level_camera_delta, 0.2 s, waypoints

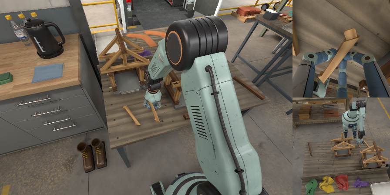R 41 694 462, 3 100 -2, 95 -2 30, 12, tips 0 -20 146, 7 9 143, -7 9 143. Base. Head -17 53. Camera 1526, 0 80 61, 100 0 0

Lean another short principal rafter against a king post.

R503462501494497489488t500514494i495492496m505492496 B500500500 E500500
